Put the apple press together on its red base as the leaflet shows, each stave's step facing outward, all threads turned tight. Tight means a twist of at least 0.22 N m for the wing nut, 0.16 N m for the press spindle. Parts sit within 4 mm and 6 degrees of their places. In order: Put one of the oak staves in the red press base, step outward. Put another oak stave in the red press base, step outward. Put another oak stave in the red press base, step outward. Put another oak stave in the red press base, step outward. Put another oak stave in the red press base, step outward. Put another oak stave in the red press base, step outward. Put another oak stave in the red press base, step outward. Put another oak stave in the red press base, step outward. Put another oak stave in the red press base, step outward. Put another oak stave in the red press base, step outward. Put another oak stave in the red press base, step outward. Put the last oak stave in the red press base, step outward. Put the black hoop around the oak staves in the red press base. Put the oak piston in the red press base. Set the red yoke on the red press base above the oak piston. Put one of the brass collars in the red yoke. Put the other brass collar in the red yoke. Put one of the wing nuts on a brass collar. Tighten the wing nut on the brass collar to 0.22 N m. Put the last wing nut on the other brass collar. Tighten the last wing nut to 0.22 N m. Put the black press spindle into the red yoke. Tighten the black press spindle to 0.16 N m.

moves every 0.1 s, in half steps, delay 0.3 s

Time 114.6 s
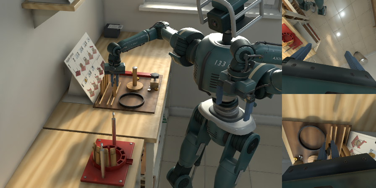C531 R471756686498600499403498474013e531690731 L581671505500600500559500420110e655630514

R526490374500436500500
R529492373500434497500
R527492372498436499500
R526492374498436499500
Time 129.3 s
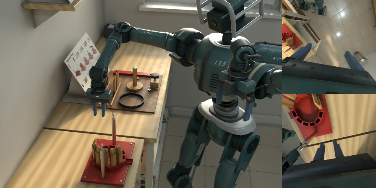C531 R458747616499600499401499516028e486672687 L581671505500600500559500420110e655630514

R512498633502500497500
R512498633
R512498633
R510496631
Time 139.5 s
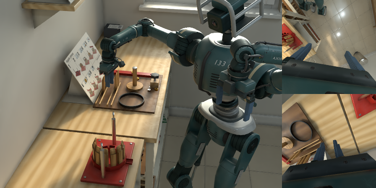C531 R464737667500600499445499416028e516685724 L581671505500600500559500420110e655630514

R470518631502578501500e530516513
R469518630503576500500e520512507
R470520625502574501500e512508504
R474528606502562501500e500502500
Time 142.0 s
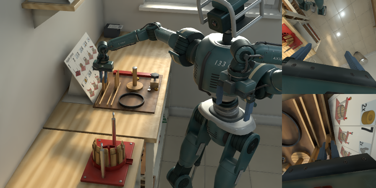C531 R451768723498600499401498515013e524690728 L581671505500600500559500420110e655630514

R500452493
R502442471500504500500
R503452444500506500500
R504470410500510500500
R504484382500512500500
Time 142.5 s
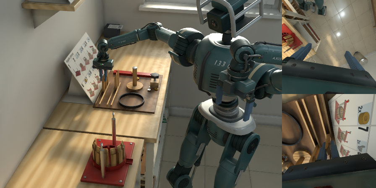C531 R451762722497600499401497515013e526690729 L581671505500600500559500420110e655630514

R506490371501514498500
R507492369500514497500
R507492369498514499500
R505492368498514499500
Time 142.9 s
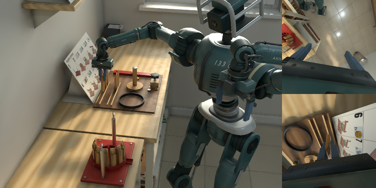C531 R452756702497600500403497523013e521687727 L581671505500600500559500420110e655630514

R505492368498514499500
R507492369498516499500
R506492366499516502500
R505492368500514500500e431470422
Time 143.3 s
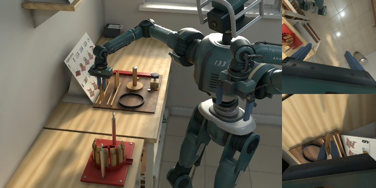C531 R453754674498600500406498533013e508681718 L581671505500600500559500420110e655630514

R505490368498514499500e434468415
R504490370498514499500
R507492369500514500500
R507492369500514500500
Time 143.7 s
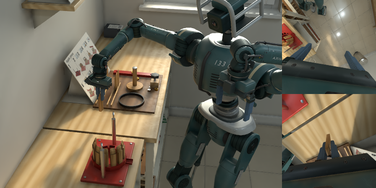C531 R454753646499600501410499543013e494675702 L581671505500600500559500420110e655630514

R507492369500514500500
R505490368497514500500
R506490371497514500500e479494383
R506494376500514500500e489498386
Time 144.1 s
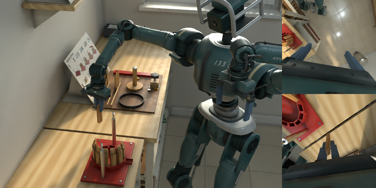C531 R455751618499600501415499552013e483672679 L581671505500600500559500420110e655630514

R505508398500512500500e497506402
R504524425497508500500
R500538460497504500500
R500542487
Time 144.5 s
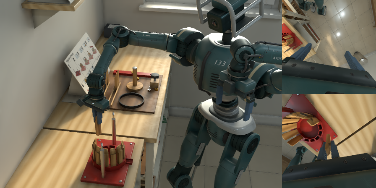C531 R457749591500600501421499561013e480672656 L581671505500600500559500420110e655630514

R498530499
R499512502
R500502500
hold
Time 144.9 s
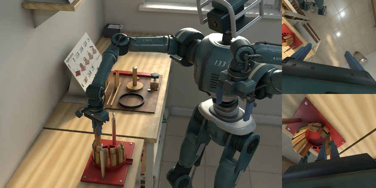C531 R457757584500600500422500563013e480677650 L581671505500600500559500420110e655630514

hold
R502508501500500503500
R504516501
R504524501500500503500
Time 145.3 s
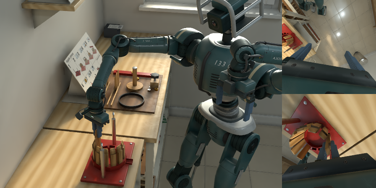C531 R457758584500600500422500563013e480677650 L581671505500600500559500420110e655630514

R500528500
R500530500
R500530500
R500520500
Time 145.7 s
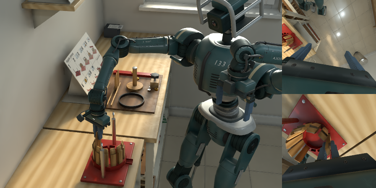C531 R457762584498600500422498563013e480679649 L581671505500600500559500420110e655630514

R500510500500500500515
hold
hold
R500500500
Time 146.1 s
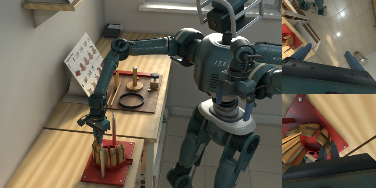C531 R457767584498600500422498563019e481681648 L581671505500600500559500420110e655630514

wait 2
R500472500
R500444500
R500422507
R501422521500498500500
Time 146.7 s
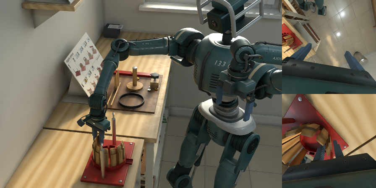C531 R457766584498600500422498563028e481680649 L581671505500600500559500420110e655630514

R504440551500494500500
R507464583501490498500e502472582
R508482612501488498500e510478608
R508492627501488498500
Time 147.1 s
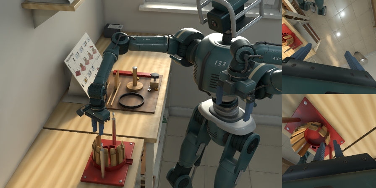C531 R458751587498600500422498562028e480672657 L581671505500600500559500420110e655630514

R511498634501488498500
R510498636501486498500
R510498636501486498500
R511498634501486498500
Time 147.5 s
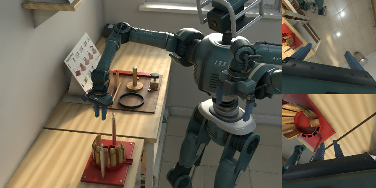C531 R460747611498600500417499555028e484670682 L581671505500600500559500420110e655630514

R511498634501486498500
R510498636501486498500
R508498634501488498500
R509498633503488500500
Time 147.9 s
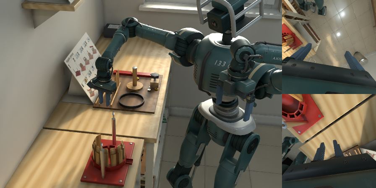C531 R462747639499600499411499546028e497676707 L581671505500600500559500420110e655630514

R508496634503486500500
R510496636501486498500e594550552
R510498636501486498500
R509498633500486500500
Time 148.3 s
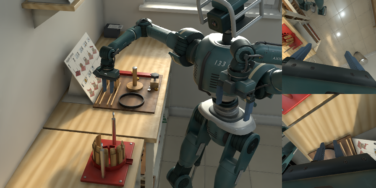C531 R464746667499600500407499538028e517685724 L581671505500600500559500420110e655630514

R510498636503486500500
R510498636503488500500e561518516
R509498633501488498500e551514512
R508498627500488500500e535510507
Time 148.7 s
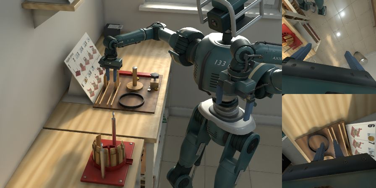C531 R467746696499600499404500528028e535692732 L581671505500600500559500420110e655630514

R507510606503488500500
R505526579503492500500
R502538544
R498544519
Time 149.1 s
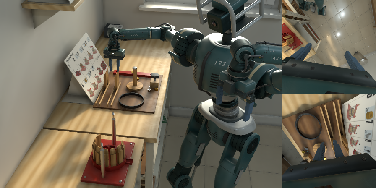C531 R469746723500600499402500519028e544695733 L581671505500600500559500420110e655630514

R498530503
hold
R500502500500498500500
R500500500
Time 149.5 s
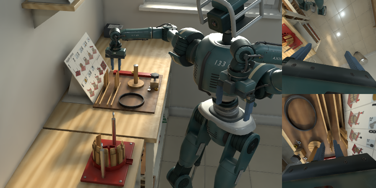C531 R470754731500600500401500516028e544695733 L581671505500600500559500420110e655630514

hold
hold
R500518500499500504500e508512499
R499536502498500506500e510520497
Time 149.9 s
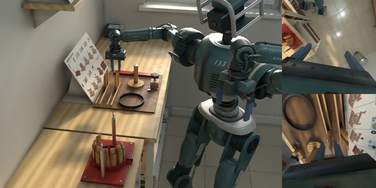C531 R470754731500600500401500515028e544694733 L581671505500600500559500420110e655630514

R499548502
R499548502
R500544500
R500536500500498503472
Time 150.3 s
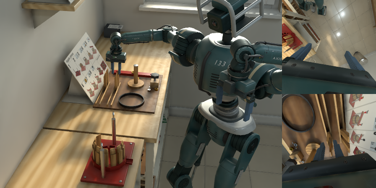C531 R469761731498600499401498515028e545697733 L581671505500600500559500420110e655630514

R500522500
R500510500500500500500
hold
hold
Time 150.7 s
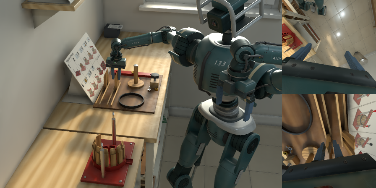C531 R469768731497600499401497515017e544698733 L581671505500600500559500420110e655630514

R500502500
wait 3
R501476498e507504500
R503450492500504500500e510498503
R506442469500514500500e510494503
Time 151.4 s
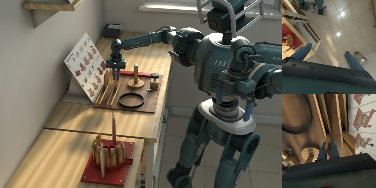C531 R469768731497600499401497515013e544698733 L581671505500600500559500420110e655630514

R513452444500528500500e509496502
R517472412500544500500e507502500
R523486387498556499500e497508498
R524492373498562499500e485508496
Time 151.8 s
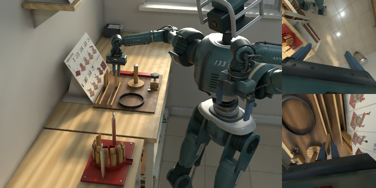C531 R471758725497600500403497525013e547697733 L581671505500600500559500420110e655630514

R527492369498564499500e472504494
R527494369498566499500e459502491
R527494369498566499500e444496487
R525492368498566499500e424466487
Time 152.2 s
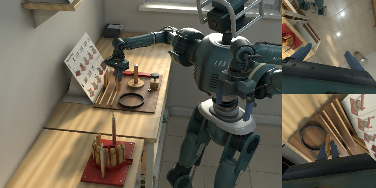C531 R476755700497600501423497564013e544698733 L581671505500600500559500420110e655630514

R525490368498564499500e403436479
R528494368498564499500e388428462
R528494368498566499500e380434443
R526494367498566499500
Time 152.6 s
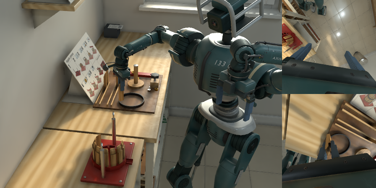C531 R481754672498600502461498592013e528692729 L581671505500600500559500420110e655630514

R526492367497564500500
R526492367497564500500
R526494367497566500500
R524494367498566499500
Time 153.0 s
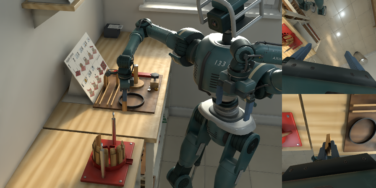C531 R486752645499600502507498600013e504680714 L581671505500600500559500420110e655630514

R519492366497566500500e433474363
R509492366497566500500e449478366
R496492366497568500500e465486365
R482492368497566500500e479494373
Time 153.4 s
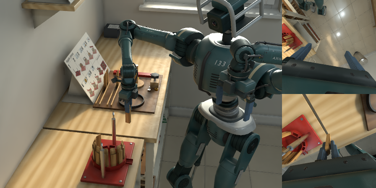C531 R491751617500600502552499586013e486674687 L581671505500600500559500420110e655630514

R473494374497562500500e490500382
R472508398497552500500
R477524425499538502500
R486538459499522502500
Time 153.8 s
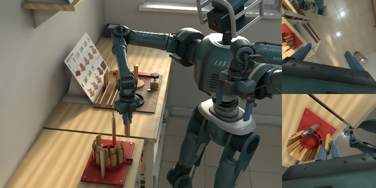C531 R489749589500600501585499553013e480672660 L581671505500600500559500420110e655630514

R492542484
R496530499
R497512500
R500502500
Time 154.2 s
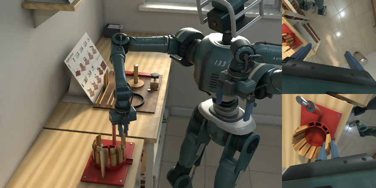C531 R486756579500600500593500536013e481676649 L581671505500600500559500420110e655630514

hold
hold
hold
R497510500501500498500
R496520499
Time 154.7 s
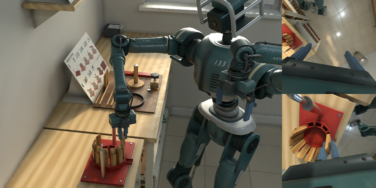C531 R486758579500600500593500536013e481677649 L581671505500600500559500420110e655630514

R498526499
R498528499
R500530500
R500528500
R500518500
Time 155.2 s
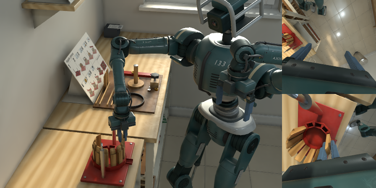C531 R485762579501600501593499536013e481680648 L581671505500600500559500420110e655630514

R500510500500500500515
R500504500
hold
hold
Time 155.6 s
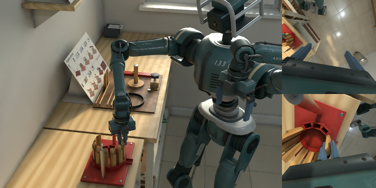C531 R485767579501600501593499536013e481682647 L581671505500600500559500420110e655630514

hold
hold
R500472500
R499442502500498500500
R498410509500494500500
